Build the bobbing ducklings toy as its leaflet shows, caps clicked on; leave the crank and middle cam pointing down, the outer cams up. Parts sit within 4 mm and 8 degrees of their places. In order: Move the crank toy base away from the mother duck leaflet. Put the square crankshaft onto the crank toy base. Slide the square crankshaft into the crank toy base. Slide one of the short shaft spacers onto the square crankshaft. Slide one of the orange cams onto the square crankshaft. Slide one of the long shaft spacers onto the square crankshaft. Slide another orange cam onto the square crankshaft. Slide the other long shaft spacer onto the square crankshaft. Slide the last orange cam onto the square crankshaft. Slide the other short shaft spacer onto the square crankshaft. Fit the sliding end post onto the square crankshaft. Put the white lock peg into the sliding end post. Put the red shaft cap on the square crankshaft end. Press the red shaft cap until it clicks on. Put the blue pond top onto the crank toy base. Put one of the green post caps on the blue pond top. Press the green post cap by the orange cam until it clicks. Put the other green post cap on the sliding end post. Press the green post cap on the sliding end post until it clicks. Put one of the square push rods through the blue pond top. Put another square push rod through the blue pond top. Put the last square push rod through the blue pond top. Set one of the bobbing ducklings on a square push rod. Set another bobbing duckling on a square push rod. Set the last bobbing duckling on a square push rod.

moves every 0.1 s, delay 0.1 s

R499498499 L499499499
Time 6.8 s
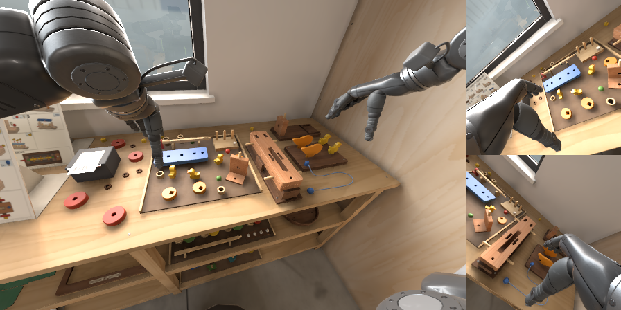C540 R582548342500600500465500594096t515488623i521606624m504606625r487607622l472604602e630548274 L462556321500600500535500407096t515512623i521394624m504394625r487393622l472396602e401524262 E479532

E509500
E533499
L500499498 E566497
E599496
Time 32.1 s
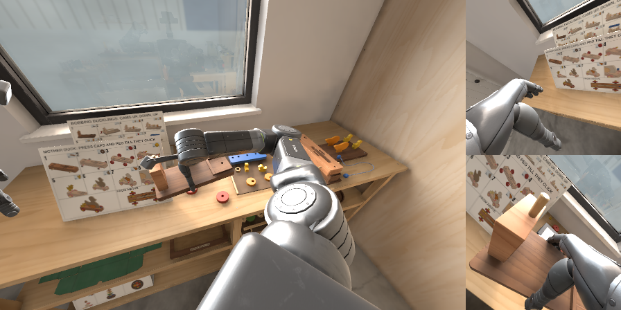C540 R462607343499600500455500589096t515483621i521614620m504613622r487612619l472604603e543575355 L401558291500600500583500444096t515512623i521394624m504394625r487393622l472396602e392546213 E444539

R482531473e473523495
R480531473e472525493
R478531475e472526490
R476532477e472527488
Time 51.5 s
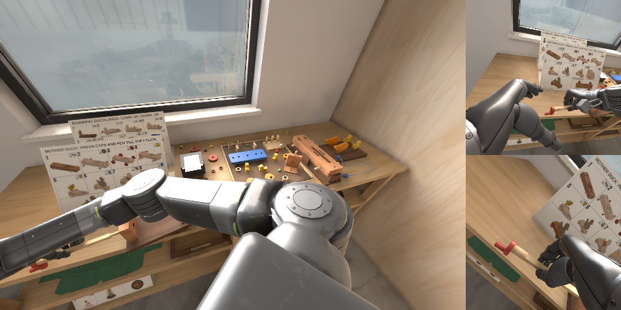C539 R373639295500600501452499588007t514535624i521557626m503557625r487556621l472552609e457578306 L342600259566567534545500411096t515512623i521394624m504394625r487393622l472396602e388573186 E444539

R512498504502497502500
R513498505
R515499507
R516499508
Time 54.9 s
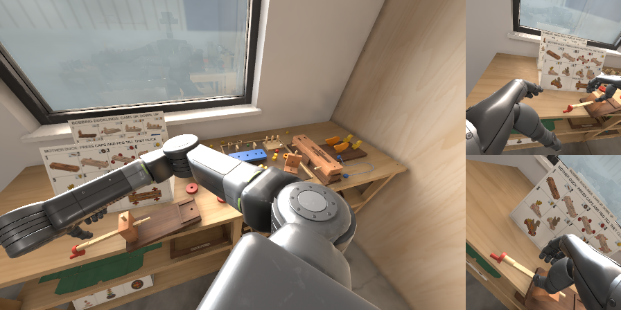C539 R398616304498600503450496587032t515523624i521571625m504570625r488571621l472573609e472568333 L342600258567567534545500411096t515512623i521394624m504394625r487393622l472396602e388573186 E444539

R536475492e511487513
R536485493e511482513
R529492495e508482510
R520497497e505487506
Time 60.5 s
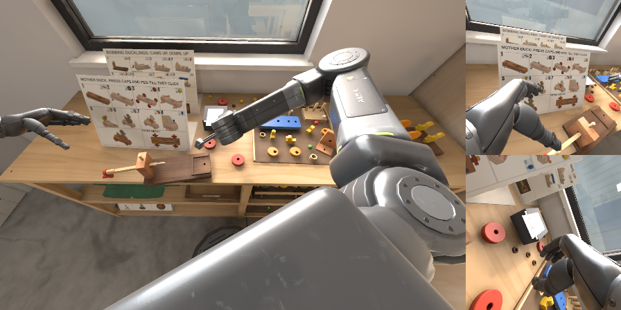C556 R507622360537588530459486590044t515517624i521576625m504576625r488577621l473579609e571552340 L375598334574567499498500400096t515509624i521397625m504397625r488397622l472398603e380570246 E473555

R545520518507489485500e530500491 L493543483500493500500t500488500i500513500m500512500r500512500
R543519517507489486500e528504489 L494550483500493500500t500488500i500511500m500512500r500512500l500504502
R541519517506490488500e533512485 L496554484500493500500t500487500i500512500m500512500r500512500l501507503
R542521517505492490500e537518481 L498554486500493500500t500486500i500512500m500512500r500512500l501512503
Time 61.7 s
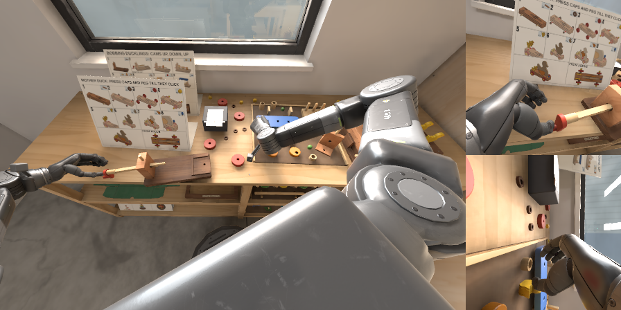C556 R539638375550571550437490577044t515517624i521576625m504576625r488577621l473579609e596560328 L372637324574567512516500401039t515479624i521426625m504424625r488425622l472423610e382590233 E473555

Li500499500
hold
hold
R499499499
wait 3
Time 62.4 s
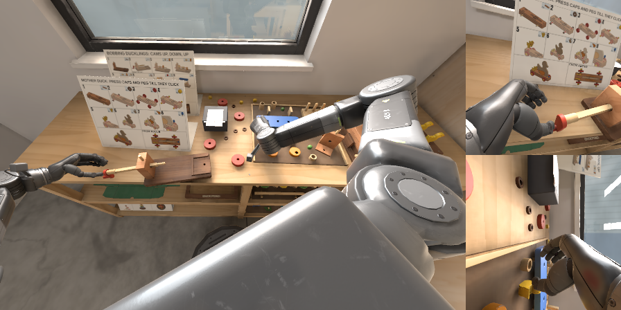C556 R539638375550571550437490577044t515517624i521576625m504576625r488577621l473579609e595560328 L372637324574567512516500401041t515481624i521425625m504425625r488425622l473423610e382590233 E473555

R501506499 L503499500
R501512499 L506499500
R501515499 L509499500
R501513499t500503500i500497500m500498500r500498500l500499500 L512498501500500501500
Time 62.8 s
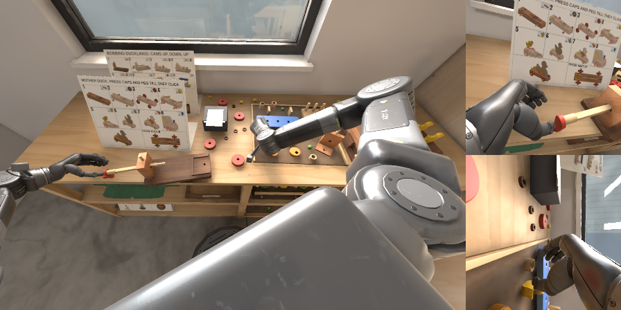C556 R539641375550571550437490577044t515517624i521576625m504576625r488577621l473579609e595561328 L373637324574567512516500401041t515481624i521425625m504425625r488425622l473423610e382590232 E473555

R501509499t500508500i500491500m500492500r500492500l500493500 L515497502
R501505499t500502500i500497500m500498500r500494500l500494500 L519497502
Rt500506499i500498499m500499500r500494500l500494500 L522497502
Rt500501500i500498500m500499500r500499500l499500500 L523497503
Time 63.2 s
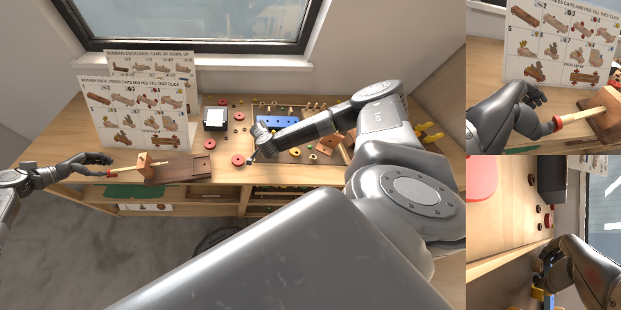C556 R539645375550571550437490577034t515522624i521571625m504572625r488571621l473573609e593563329 L380636326573567512516500401041t515481624i521425625m504425625r488425622l473423610e382592228 E473555

Rt500503500i500495500m500496500r500496500l500496500 L524496503
Rt500502500i500497500r500496500l500496500 L524497503e498500493
Rt500503500i500496500m500496500 L523497503
Rt500503500m500496500 L523496504
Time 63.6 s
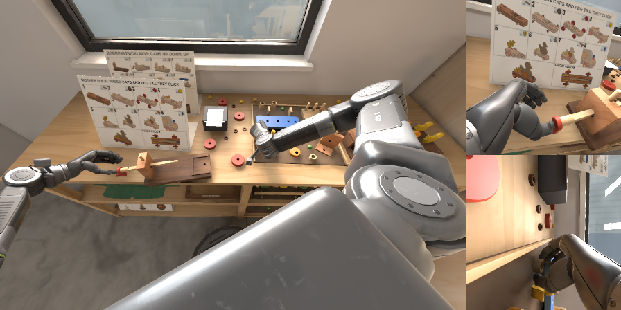C556 R539645375550571550437490577028t515525624i521567625m504569625r488567621l473569610e593563329 L389636327573567512516500401041t515481624i521425625m504425625r488425622l473423610e382592225 E473555

Rt500503500 L521496503
Rt500501500i500499500m500501500r500497500l500496500 L520497502
Rt500505499i500497499m500501500 L516498502
Rt501509498i500495499m500500499 L513499501
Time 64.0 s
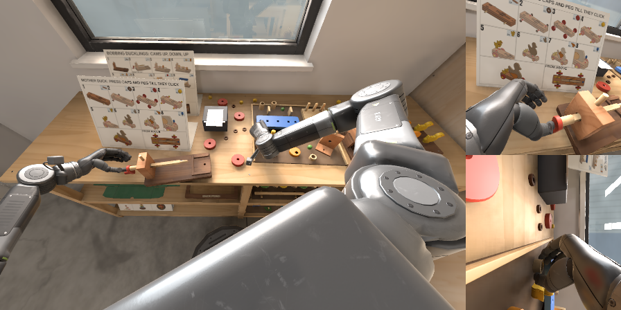C556 R539645375550571550437490577025t515526624i521566626m504566625r488565621l473567610e593563329 L397635328573567512516500401041t515481624i521425625m504425625r488425622l473423610e382593224 E473555

Rt501510497i500494498m500498499 L510499501
Rt501510497i500493498m500497499r500498500l500498500 L510499501
Rt501509498i500492498 L511499501
Rt501507499 L513500501
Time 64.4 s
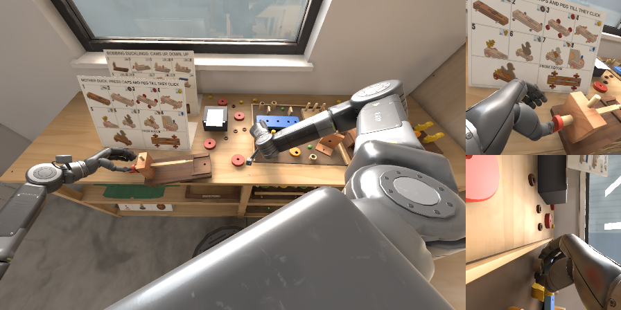C556 R539645375550571550437490577022t515529623i521567625m504565624r488562621l472563610e593563329 L402635329573567512516500401041t515481624i521425625m504425625r488425622l473423610e382593223 E473555

L513500501
Rt502508499i499491498r500499500 L512500501
L509499501
Rt502509498m500499501l500499500
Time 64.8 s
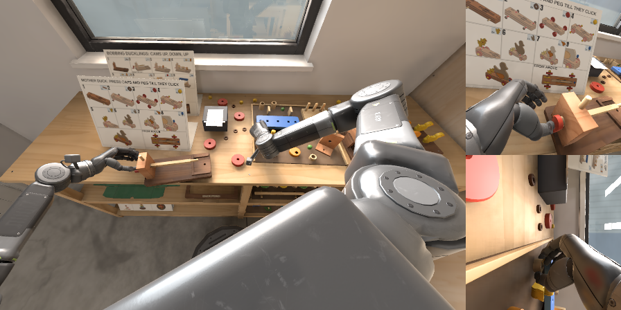C556 R539645375550571550437490577022t515529624i521566625m504564624r488561621l472562610e593563329 L407635330573567512516500401041t515481624i521425625m504425625r488425622l473423610e383594223 E473555

L502499500
Rt502508498i500492498r500499500 Lt500499501
Rt501506499i500493499
R500499500t501504499i500494499m500501500
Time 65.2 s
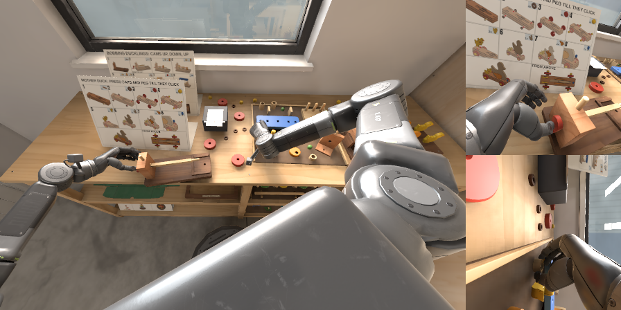C556 R539645375550571550437490577021t515529624i521566626m504563625r488560621l472561610e593563329 L408635330573567512516500401041t514481624i521425625m504425625r488425622l473423610e383594224 E473555

Rt501502499i500495499
R500498500t501501500
R500496499i500496499m500501500 Lt501500500
R500491499499501501500t501503500 Lt502500500
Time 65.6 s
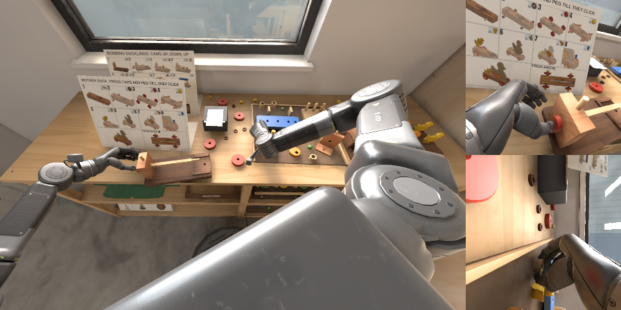C556 R539645375550571550437490577023t515527624i521566626m504564625r488559621l472561609e593563329 L408635330573567512516500401040t514481625i521425625m504425625r488425622l473423610e383594224 E473555

R499486498499501503500t501505499
R497481497497502507500t501504499
R494480495495503510500
R491480493494505513500 Lt502499499
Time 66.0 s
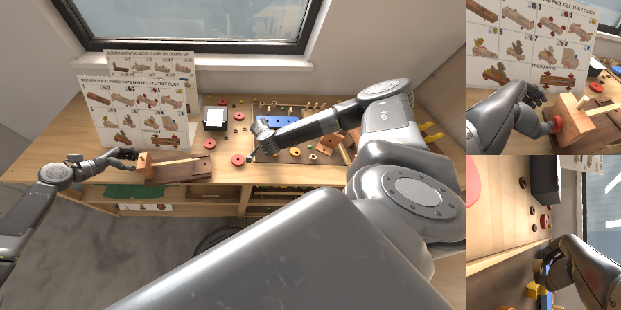C556 R539640375547574548439488578023t515527625i521566626m504565625r488559621l472561609e596561327 L408635330573567512516500401041t514481625i521425625m504425625r488425622l473423610e383594224 E473555

R487482491493506515500t501504499
R484485488492506516500t501505499i499496499m500499500
R481487486492506517500t501506499i499495499e503492499
R478489484491506517500t501507499 Lt503500500
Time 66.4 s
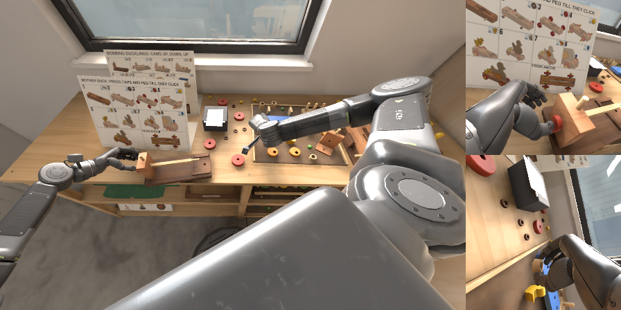C556 R533634371535586537448485584023t516527624i521566626m504565625r488559621l472561610e599558325 L408635330573567512516500401040t514481624i521425625m504425625r488425622l473423610e383594224 E473555

R476490483491506517500
R474492482492506517500t501505499
R473494480492505517500t501503499i500495499
R471496479492505517500i500496499 Lt503500501
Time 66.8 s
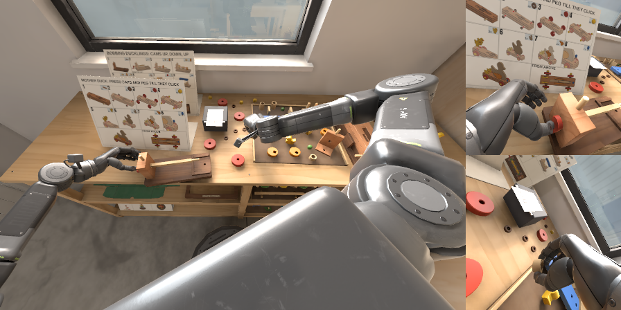C556 R521630363512597522461484590022t516528624i521566626m504564625r488559621l472561610e599557326 L408635330573567512516500401041t515481624i521425625m504425625r488425622l473423610e383594224 E473555

R470497478492506516500t500502499m500501500
R469498478492506516500
R469499478491506517500t500504499e489506507
R470500479491506517500t501508499i500495499m500499500e488506507
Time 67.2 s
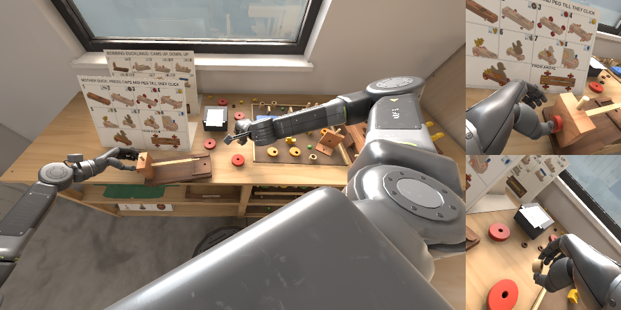C556 R508630354491599511471487595024t515526624i521565626m504565625r488559621l472561610e594560328 L408635330573567512516500401041t515481625i521425625m504425625r488425622l473423610e383594224 E473555

R470501479492506517500t501511498i500493498m500498499
R470502479492506517500t501511498
R471503480492505517500t501509498m500499500r500499500l500499500
R473504481492506517500t501506499i499493499 Lt502500500
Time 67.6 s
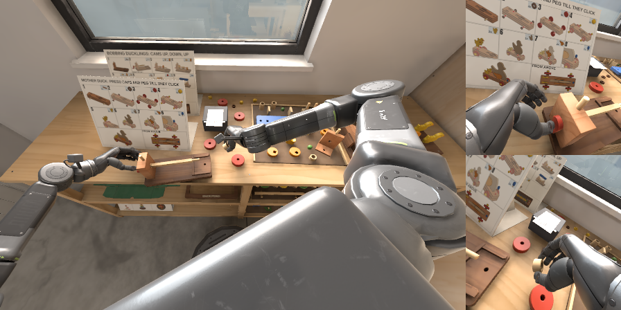C556 R494630345468595501482493598021t515529624i521566626m504563624r488559621l472561610e589566331 L408635330573567512516500401040t515481625i521425625m504425625r488425622l473423610e383594224 E473555

R475505482492506517500t502504500i499494499
R477505484492506517500t502503500e491516500
R480506486492506517500t501503499i500495498m500501500
R482506488492505516500t501503499i500496499
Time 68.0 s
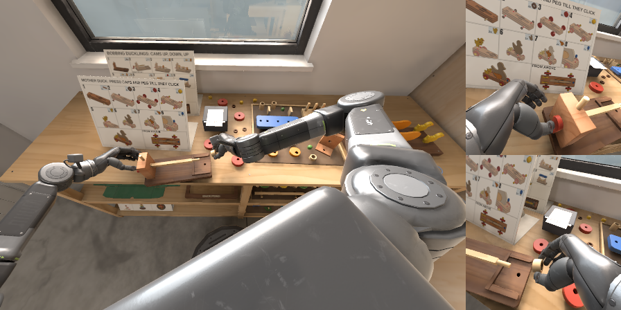C556 R484632339449586495490500600022t516527625i521566626m504563625r488558621l472561609e586571331 L408635330573567512516500401040t515481625i521425625m504425625r488425622l473423610e383594224 E473555

R486505490493505515500t500503499
R490503493495504511500
R494503496497503507500
R497501498498501505500t500503499i500497499
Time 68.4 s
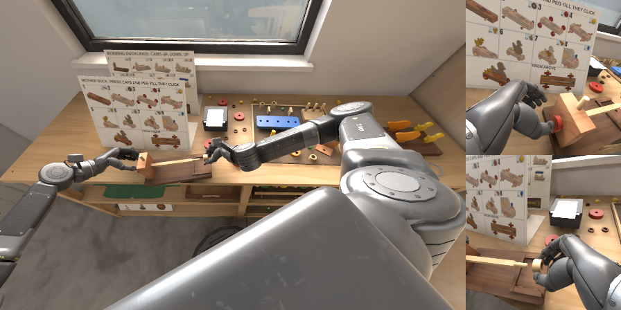C556 R477634334431572491497510599023t516526625i521566626m504564625r488558621l472560609e585579329 L408635330573567512516500401040t515481625i521425625m504425625r488425622l473423610e383594224 E473555

hold
Rt500502500
Rt500504499i500496499
Rt501507499i500495499
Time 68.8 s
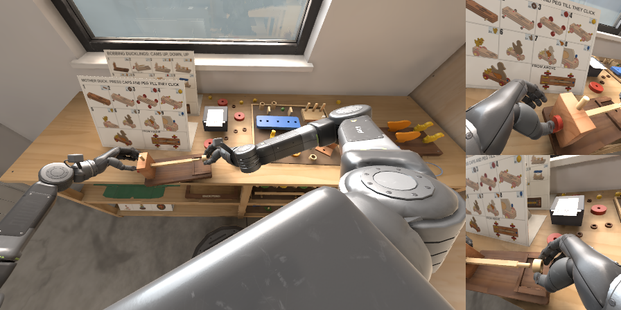C556 R476634334429570490497511599024t515526624i521565626m504564625r488558621l472560609e586580328 L408635330573567512516500401040t515481625i521425625m504425625r488425622l473423610e383594224 E473555

R500499499 Lt502500499
R498500499500500499500t501506499
R496500499500499499500t501505499
R492500499t501503499i500495499 Lt501500500
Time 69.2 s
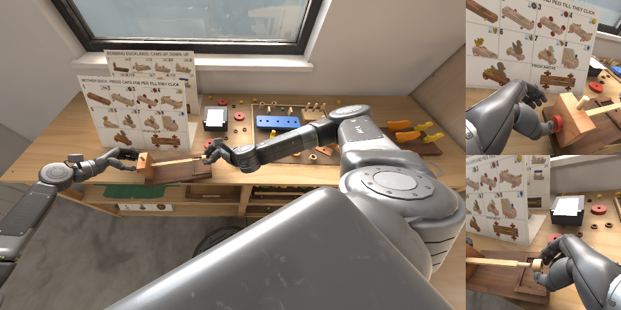C556 R475635334430570490497511599022t515527624i521566626m504564625r488558621l472560609e584580329 L408635330573567512516500401041t515481624i521425625m504425625r488425622l473423610e383594224 E473555

R489500498500499499500i500496499
R486500497e484503507 Lt501500501
R485499497e483503507
R485499497t501505499i499495499e484504505
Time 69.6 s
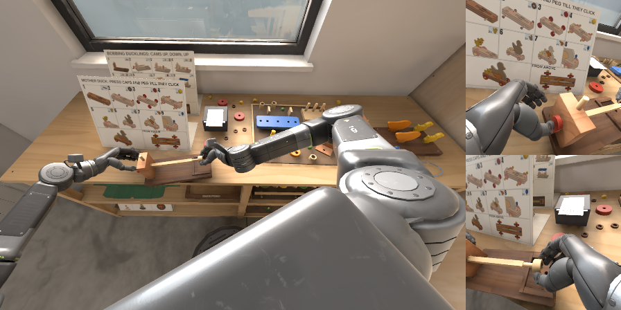C556 R471635333430571489495511599023t515527624i521566626m504564625r488558621l472560609e579581331 L408635330573567512516500401041t515481624i521425625m504425625r488425622l473423610e383594224 E473555

R486499497t501507499m500499500e485505503
R487499497i499494499e486504503
R487499496e485504503
R483498497t501505499i500495498e482504504
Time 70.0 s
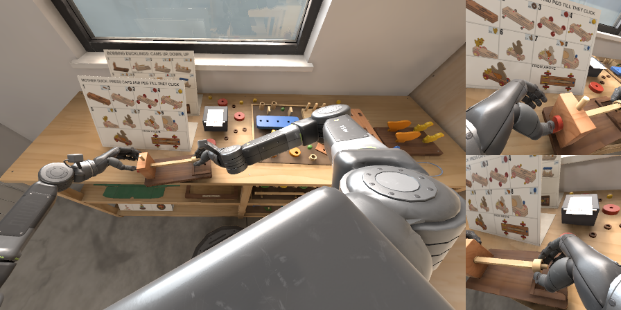C556 R465635333431571489496511599022t515527624i521566626m504563625r488558621l472560609e574582332 L408635330573567512516500401041t515481624i521425625m504425625r488425622l473423610e383594224 E473555

R479499496t501504499m500501500e478506504
R474498495t501503500i500496499e473507504
R472499495e470507503
R470498495t501504499e468506502
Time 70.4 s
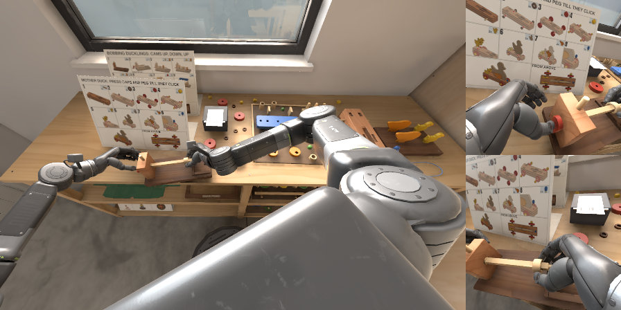C556 R455635331430571489496511599023t515527625i521566626m504564625r488558621l472560609e562585334 L408635330573567512516500401040t515481624i521425625m504425625r488425622l473423610e383594224 E473555

R469499494e467506501
R469499494t501504499e467506499
R469499494t500503499e468505498
R469498494e468504497
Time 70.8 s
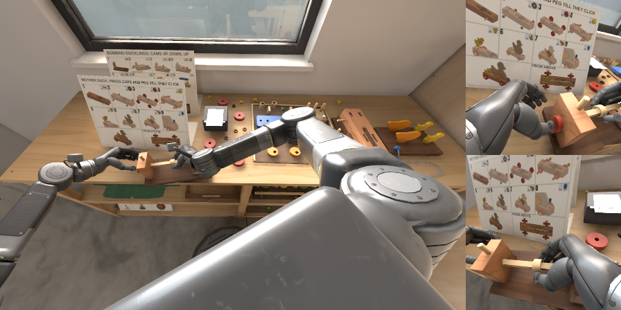C556 R444635329431571489495511599023t516527624i521566626m504564625r488558621l472560609e552587334 L408635330573567512516500401040t515481624i521425625m504425625r488425622l473423610e383594224 E473555

R470499494e469503496
R473499495t501504499
R478499496t501506499i500495499 Lt500501500
R486499497t501507499m500499500
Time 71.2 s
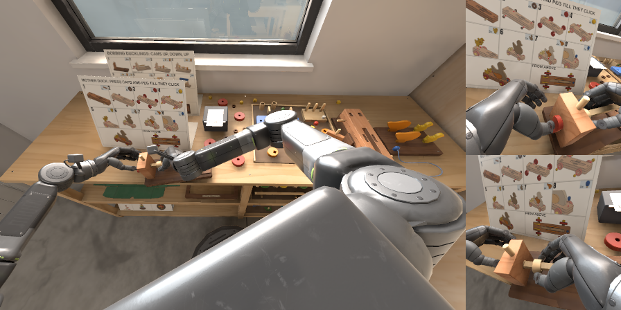C556 R430635327431571489496511599023t515527624i521565626m504564625r488558621l472560609e537589332 L408635330573567512516500401041t516481624i521425625m504425625r488425622l473423610e383594224 E473555

R494499498t501508499i500494499
Rt501507499
R500499500t501505499i500495498 Lt500499500
Rt501503499m500501500
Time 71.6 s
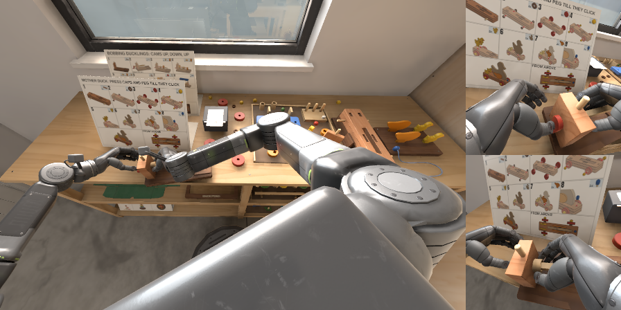C556 R427635326431571489496511599022t515528624i521566626m504563625r488558621l472560609e535589331 L408635330573567512516500401041t515481624i521425625m504425625r488425622l473423610e383594224 E473555

Ri500496499
Rt501503500
Rt500502500i500498500
R502498500t500501500i500500499m500499500
Rt500499500i500501500m500501500r500501500l500501500
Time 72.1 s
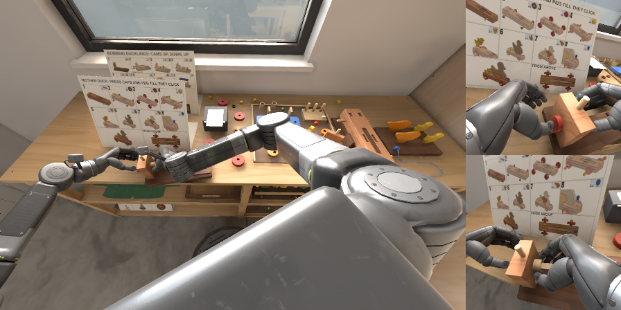C556 R427635326431571489496511599023t515526625i521566626m504564625r488558621l472560609e535589331 L408635330573567512516500401040t515481624i521425625m504425625r488425622l473423610e383594224 E473555

R502497500t500498500i500502500r500502500l500502500
Rt500498500i500502500m500503500r500503500l500503500
R503497500t500497500i500503500m500503500r500504500l500504500
R505496500t500494500i500507500m500509501r500511500l500509500
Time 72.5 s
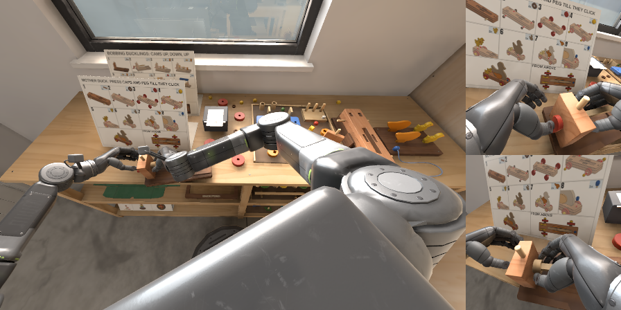C556 R427635327430571489496511599026t515525625i521568626m504565625r488560621l472562609e536589331 L408635330573567512516500401040t515480624i521425625m504425625r488425622l473423610e383594224 E473555

R508492500r500511500l500511500
R514485500500500498500r500511500l500511500e508489508
R520476501500500496500e510482511
R527468501501501492500e511476513 Lt500501500
